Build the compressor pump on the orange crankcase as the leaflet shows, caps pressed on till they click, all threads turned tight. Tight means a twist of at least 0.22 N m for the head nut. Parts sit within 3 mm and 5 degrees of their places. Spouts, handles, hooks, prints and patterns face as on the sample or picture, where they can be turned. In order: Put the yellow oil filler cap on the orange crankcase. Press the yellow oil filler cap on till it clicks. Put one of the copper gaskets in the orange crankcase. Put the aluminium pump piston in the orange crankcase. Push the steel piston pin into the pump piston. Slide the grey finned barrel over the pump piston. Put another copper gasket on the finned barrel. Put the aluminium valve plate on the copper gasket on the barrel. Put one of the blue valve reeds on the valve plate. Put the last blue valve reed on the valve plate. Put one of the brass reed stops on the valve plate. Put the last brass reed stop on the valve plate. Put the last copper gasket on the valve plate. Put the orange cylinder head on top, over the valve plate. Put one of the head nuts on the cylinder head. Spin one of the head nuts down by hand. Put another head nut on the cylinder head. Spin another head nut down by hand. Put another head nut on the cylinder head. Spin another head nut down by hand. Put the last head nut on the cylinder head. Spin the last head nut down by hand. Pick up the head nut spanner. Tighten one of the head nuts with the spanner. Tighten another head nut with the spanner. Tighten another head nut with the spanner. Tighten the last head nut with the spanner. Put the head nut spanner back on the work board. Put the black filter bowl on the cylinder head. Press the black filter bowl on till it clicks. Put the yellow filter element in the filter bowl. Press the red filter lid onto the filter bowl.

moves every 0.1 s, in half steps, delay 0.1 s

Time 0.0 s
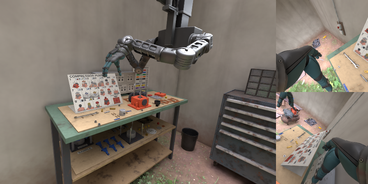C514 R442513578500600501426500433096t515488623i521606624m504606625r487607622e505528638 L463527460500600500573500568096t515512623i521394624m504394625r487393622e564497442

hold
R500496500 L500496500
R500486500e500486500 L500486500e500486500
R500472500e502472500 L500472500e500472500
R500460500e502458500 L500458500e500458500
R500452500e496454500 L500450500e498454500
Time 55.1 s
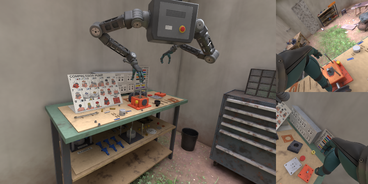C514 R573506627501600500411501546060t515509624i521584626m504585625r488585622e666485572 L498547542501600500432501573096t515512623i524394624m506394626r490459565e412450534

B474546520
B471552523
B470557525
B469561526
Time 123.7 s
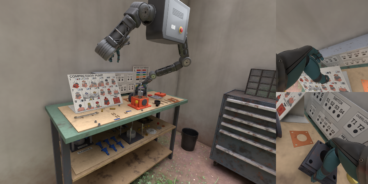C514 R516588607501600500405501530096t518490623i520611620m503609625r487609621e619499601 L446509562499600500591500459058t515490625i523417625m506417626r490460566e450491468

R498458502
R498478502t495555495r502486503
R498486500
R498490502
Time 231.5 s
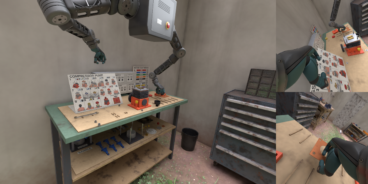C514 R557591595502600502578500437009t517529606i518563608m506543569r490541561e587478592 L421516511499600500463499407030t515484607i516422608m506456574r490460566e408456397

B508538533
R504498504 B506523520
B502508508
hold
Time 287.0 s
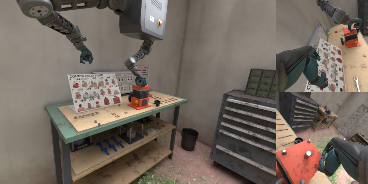C514 R509558526500600501586501448004t517533606i518559607m506545563r490543556e520475607 L410516494499600500471500404030t515484607i516422608m506456574r490460566e407456383

R500500500498620500500
R500500500500620500500e616444513
R500500502500614502500
R500500502498602502500
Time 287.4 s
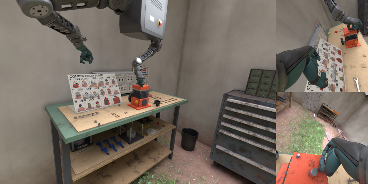C514 R509558527500600501519501402004t517533606i518560607m506545563r490543556e544466612 L410516494499600500471500404030t515484607i516422608m506456574r490460566e407456383

R500500502498590502500
R500500500498580500500
R500498500498570500500
R500498500498564500500
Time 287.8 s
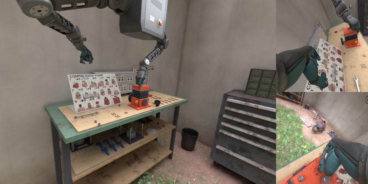C514 R510558527500600500460500409004t517533606i518560607m506545563r490543556e560459609 L410517494499600500471500404030t515484607i516422608m506456574r490460566e407455383

R500498500500562500500
R500500500500562500500
R500500500500562500500t501506498i501494498
R500500500500562500500
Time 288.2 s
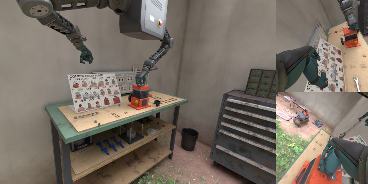C514 R510558527500600500425500434004t517533606i518560607m506545563r490543556e571458604 L410516494499600500471500404030t515484607i516422608m506456574r490460566e407455383

R500500500500568500500e545512457
R500500500500586500500
R500500500500606500500
R502500500500618500500e563544396
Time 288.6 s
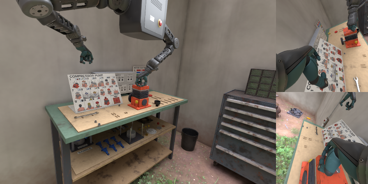C514 R510558527500600500400500491004t517534607i518560608m506545563r490543556e584463590 L410517494499600500471500404030t515484607i516422608m506456574r490460566e407455383

R502502502500620500500
R502502502500620500500
R502500500500616500500
R502500500500592498500
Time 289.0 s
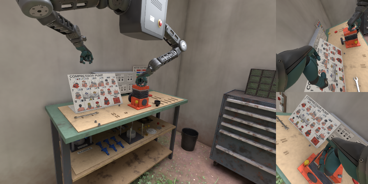C514 R511558527499600499426500567004t518533607i518560607m506545563r490543556e594472564 L410516494499600500471499404030t515484607i516422608m506456574r490460566e407456383

R502500500500562498500e504526416
R502500502502532500500
R500500500502512500500
hold
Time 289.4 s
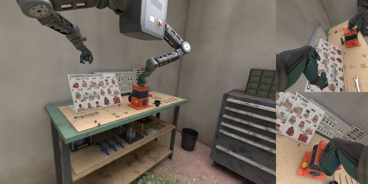C514 R511558527499600500449499586003t518534607i518560608m506545563r490543556e595475553 L410516494499600500471499404030t515484607i516422608m506456574r490460566e407456383

hold
Rt500504498i501495497
Rt500501499i500498499
Rt500499500i500501500
Rt500498500i500502500
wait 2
R500500502500492500500i500501500m500499503r500499502
R500500502500456500500m500500506r500499505
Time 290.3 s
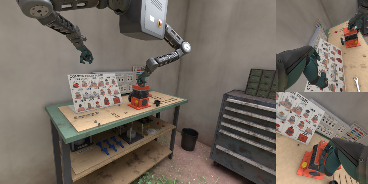C514 R511558527499600500449499586006t518531607i518561607m506545563r490543556e595476552 L410516494499600500471500404030t515484607i516422608m506456574r490460566e407456383

R498500502500416500500m500500506r500499505
R500500502500392500500m500500506r500499506
R498500500500386502500m500500505r500499505
R500500498500386502500m500499504r500499504
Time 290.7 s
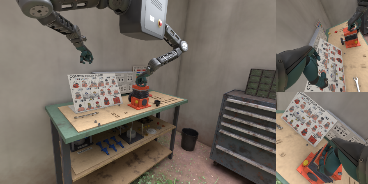C514 R510558527500600500410500543007t518531607i518562608m506544570r490541562e591468577 L410517494499600500471500404030t515484607i516422608m506456574r490460566e407456383

R498500500500388502500m500500502
R500500500500394500500m500500502r500500501
R498500500500402500500r500500501
R498498498498414500500m500500501
